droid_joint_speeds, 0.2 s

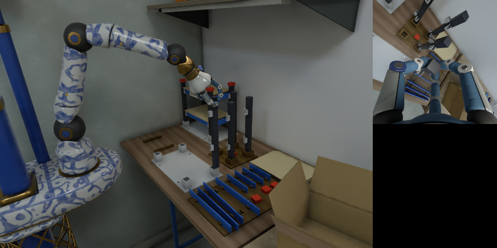R joints 25 12 -5 98 22 36 30, 578 -234 311, 59 -11 -80, 20 -94 27, 16, tips 0 -25 146, 10 9 143, -9 6 142. Torso joints 576. Base. Camera -27 -1020 649, 47 79 -40, 84 -53 -7

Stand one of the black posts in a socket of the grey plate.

[0.07, 0.03, 0.05, 0.05, 0.15, 0.01, -0.19, 0.99, 0.000, 0.000, -0.005, 0.004, 0.005, 0.005, 0.000, 0.000, 0.000, 0.000, 0.000, 0.000, 0.00]
